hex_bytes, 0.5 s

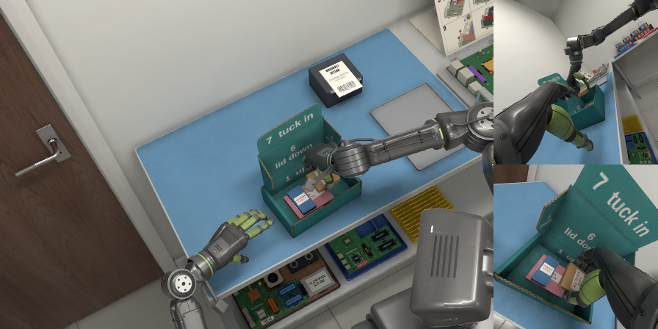R 17 1280 789, -1 100 0, -54 -1 84, 52, tips 15 12 124, 21 78 125, 4 78 125, -13 78 122, -27 74 109. L -144 1265 617, 49 74 46, -55 67 -51, 96, tips 15 12 123, 22 -106 124, 4 -106 125, -12 -107 121, -27 -101 104. Base. Camera 2231, -11 83 55, 99 13 0

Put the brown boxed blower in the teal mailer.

7FF8B1AD87F07F681F9E7800800800800800800800800800800800800800800800800800800800800800000800800800800800800800800800800800800800800800800800800
